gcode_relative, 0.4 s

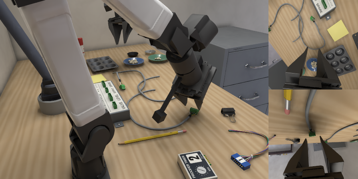R 363 -206 794, 55 33 -76, -52 85 -1, 39. L 265 145 909, 0 -27 -96, -73 65 -19, 32. Camera 59 -631 1103, 27 85 -45, 94 -33 -5

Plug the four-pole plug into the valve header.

T1 G91 G1 X2.5 Y0.3 Z-18.7 A2.3 B-4.3 C-1.3 S36.3
